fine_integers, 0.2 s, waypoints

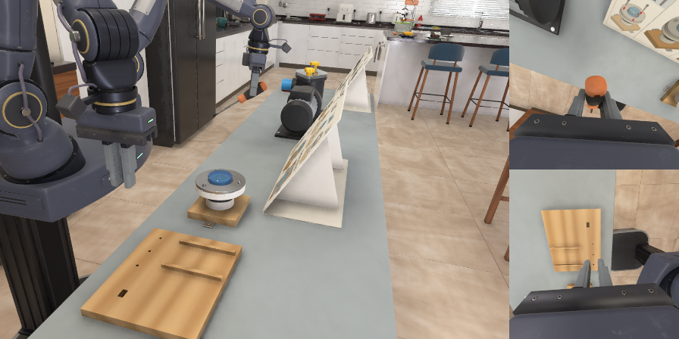R 340 -285 202, -1 0 -100, -100 0 1, 13. L 416 384 206, -8 -3 -100, 25 -97 0, 32. Base. Camera 649 -769 486, -16 89 -43, 98 20 5
33965,-28456,20209,22191,-22162,-56,1321,41626,38447,20615,30986,3929,-1309,3238,0,0,0

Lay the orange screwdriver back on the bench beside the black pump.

33961,-28463,20203,22185,-22159,-57,1321,41401,42137,17846,29491,8465,-3119,2267,4,10,-1
